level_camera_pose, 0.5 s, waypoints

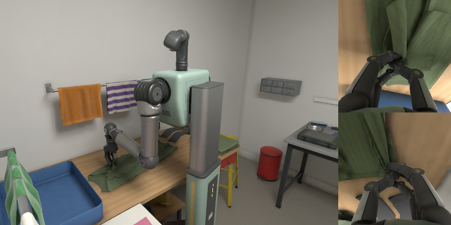R -119 731 1602, -3 100 2, -78 -3 62, 0, tips 0 1 141, 23 -3 142, 0 16 148, -23 -5 140. L -366 708 1173, -3 100 2, 78 4 -62, 0, tips 0 -4 140, 23 7 141, 0 -16 150, -23 9 140. Base. Camera 1550, 0 30 95, 100 -1 0
R470683651497600502422497562000t500500500i500500500m500500500r500500500 L408677543497600502578504438000t500500500i500500500m500500500r500500500 B500500500

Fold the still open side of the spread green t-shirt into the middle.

R473685649496600503422496562000t500517488i500496498m500476491 L412682540t500483489i500501499m500526489r500500501
